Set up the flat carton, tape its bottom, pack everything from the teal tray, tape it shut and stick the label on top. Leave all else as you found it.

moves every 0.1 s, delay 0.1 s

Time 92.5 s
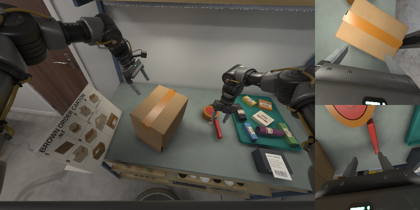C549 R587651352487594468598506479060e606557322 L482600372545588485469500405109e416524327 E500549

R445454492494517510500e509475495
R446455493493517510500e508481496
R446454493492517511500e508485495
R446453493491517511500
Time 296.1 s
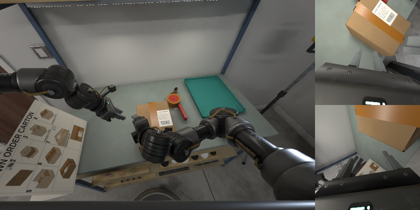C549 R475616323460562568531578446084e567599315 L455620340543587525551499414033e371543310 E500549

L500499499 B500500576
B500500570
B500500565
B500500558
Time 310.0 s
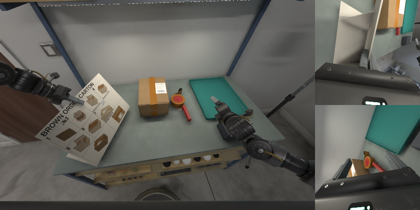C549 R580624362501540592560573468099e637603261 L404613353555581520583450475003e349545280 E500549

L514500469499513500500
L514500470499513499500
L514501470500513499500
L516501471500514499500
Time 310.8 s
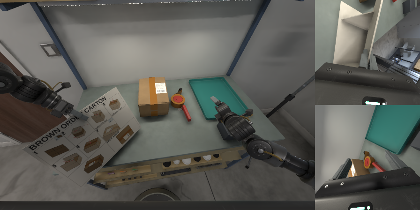C549 R580624362501540592560573468099e637604261 L419614330558581495565450443003e348544279 E500549

L531500494499515500500
L533501501500515500500
L537500506500515499500
L540500511500515499500
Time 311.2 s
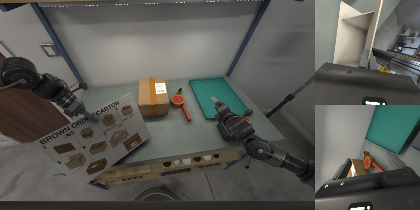C549 R580625362501540592560573468099e637604261 L431615329556581484553450431003e354544289 E500549

L542500516500515500500
L542500520500515500500e544494545
L542500522500513500500e547492541
L542500523500512500500
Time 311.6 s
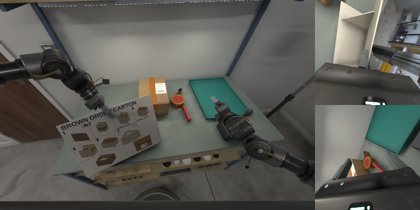C549 R580625362501540592560573468099e637604261 L450615337551581470535449421003e374541311 E500549

L540501524500512500500
L538500524501512500500
L536501523501511500500
L533500521500509500500
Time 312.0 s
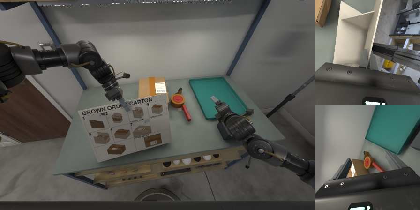C549 R580624362501540592560573468099e637603261 L465615346545581463522450416003e391539322 E500549

L529502519500508500500
L518511512
L507519504
L498519499
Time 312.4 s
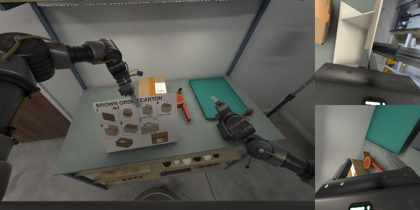C549 R580624362501540592560573468099e636603261 L474618352541582460514450414003e410538329 E500549

L497513499499500500540
L498506500500501500540
L501501499500501500540
L501500499500500500540
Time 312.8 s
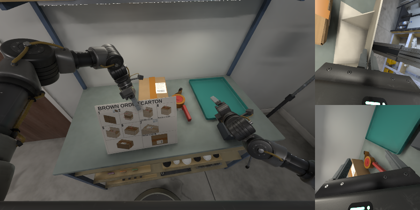C549 R580624362501540592560573468099e638603261 L474623352541581459514450414014e412542330 E500549

L500500499499499500529
hold
L499500500500500500500
hold
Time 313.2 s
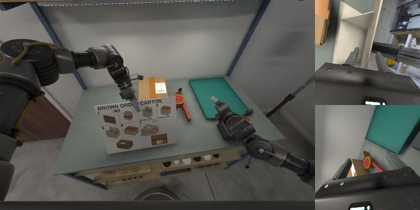C549 R580624362501540592560573468099e637603261 L474623352542581459514450415050e412543329 E500549

L499497501
L492484507
L484470515500500500530
L479460521
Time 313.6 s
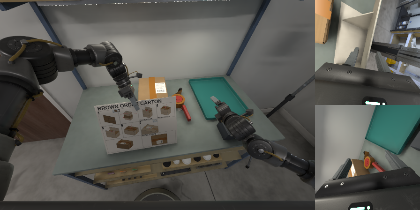C549 R580624362501540592560573468099e637603261 L472619354541581459514450415050e411541329 E500549

L478456521500500500540e514464497
L481455519500500500540e516463496
L485458515500500500535
L492473509
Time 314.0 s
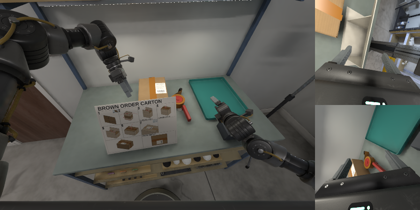C549 R580624362501540592560573468099e637603261 L464602362542581459514450415097e416528328 E500549

hold
L499500500
hold
hold
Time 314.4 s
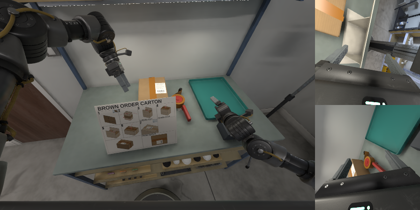C549 R580625362501540592560573468099e637604261 L462597364542581459514450415110e419523327 E500549

hold
hold
hold
hold
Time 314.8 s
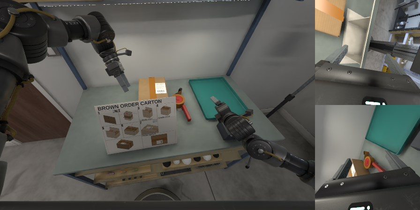C549 R580624362501540592560573468099e637604261 L462597364542581459514450415110e419523328 E500549

hold
hold
hold
hold
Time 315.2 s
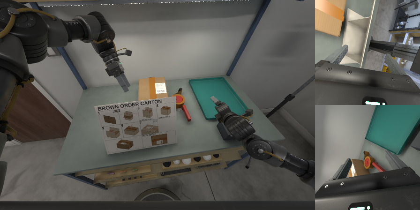C549 R580624362501540592560573468099e637604261 L462597364542581459514450415110e419523327 E500549

hold
hold
hold
hold
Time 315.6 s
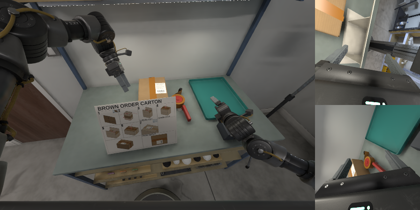C549 R580624362501540592560573468099e637604261 L462597364542581459514450415110e419523328 E500549

done
